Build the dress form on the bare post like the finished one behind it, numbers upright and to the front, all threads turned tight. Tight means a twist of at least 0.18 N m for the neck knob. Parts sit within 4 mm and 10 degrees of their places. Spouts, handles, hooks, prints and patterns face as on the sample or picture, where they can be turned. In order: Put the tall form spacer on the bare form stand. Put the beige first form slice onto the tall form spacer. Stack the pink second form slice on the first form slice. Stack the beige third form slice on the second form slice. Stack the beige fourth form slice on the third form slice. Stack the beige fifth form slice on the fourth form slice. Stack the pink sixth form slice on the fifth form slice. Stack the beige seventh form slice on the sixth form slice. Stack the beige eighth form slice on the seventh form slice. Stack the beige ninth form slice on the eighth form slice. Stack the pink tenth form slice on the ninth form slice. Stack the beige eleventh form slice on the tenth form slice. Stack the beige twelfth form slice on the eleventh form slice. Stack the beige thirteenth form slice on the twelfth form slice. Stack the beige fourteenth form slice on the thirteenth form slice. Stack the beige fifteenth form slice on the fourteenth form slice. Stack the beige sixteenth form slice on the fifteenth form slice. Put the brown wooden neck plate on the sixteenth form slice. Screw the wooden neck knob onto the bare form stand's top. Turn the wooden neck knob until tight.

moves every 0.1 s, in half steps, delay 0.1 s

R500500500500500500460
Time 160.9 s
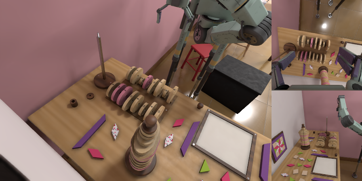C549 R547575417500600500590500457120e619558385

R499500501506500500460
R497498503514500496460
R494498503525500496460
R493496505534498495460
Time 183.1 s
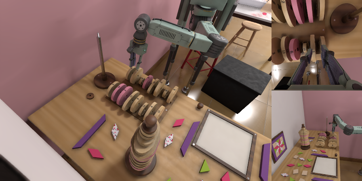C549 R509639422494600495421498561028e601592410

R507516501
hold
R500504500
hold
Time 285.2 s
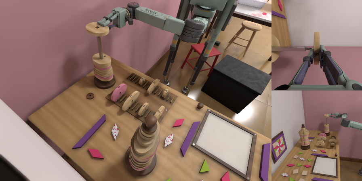C549 R466585427442501418500400499015e572582421

R501504499
hold
hold
hold
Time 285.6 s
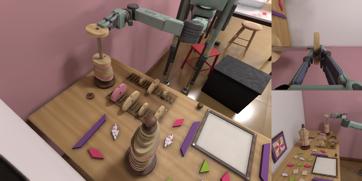C549 R466586427442501419499400499015e572582421

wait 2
R500508500
R501516501
R501522501
R500524500
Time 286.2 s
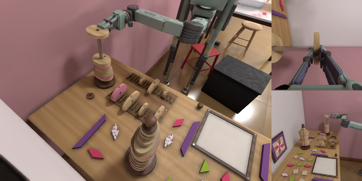C549 R466588427442501419499400499015e572583421

R500526500
R500528500
R500534500
R499544499
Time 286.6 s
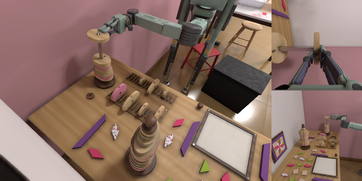C549 R466594427442501418499400499015e572586420

R500566500e494526497
R500582500
R500588500
R500580500
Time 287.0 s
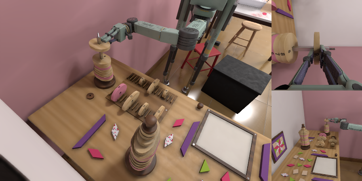C549 R466608427442501419499400499015e570591420

R500560500e490530502
R500544500e492520503
R500526500e494508503
R500518500e501506499
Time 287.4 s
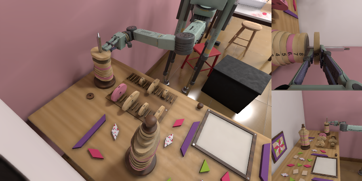C549 R466620427442501418499400499015e569598420

R500504500
hold
hold
R500500500499500501510
R500500500499500501505
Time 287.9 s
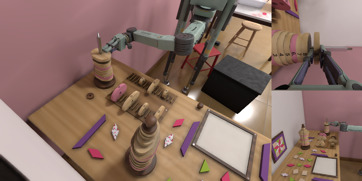C549 R466621427442501419499400499015e568599420

R500500500500500500500
hold
hold
hold
